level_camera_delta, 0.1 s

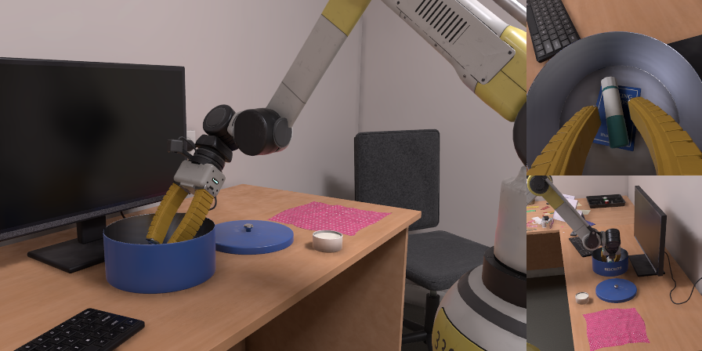R -181 283 819, -41 78 -47, -76 0 65, 39. Camera 332, 0 18 98, 100 0 0

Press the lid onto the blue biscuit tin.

R506467507506500495499
